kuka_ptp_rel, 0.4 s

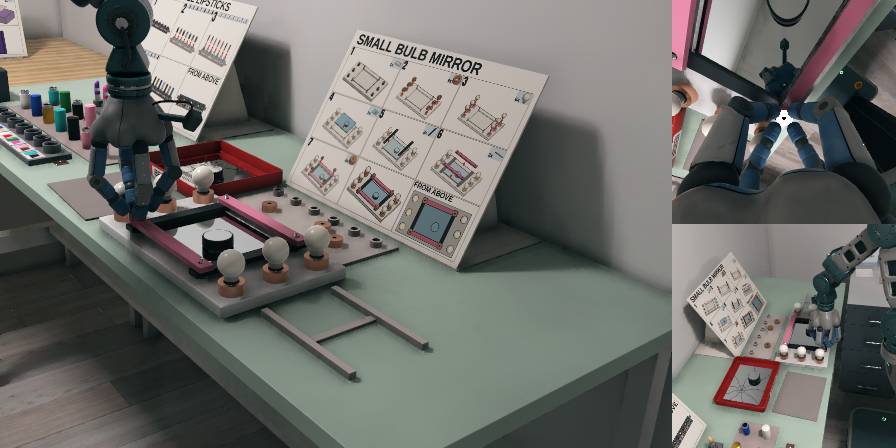R joints -53 84 13 133 0 33 162, 403 -11 66, 0 0 -100, -97 23 0, 20, tips 0 -19 157, 20 0 158, 0 19 157, -19 0 157. Torso joints 587. Camera -68 -1047 501, 58 72 -38, 79 -62 4

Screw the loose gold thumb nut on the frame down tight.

PTP_REL {A1 -2.81, A2 3.03, A3 0.79, A4 -2.21, A5 -0.11, A6 1.58, A7 -30.71}
GRIP(35.7)
SET_thumb({thumb_x 0.0, thumb_y -1.8, thumb_z 0.5})
SET_index({index_x 1.7, index_y 0.0, index_z 0.0})
SET_middle({middle_x 0.0, middle_y 0.2, middle_z 0.0})
SET_ring({ring_x -3.7, ring_y 0.0, ring_z -0.2})
SET_torso({t1 1.6})
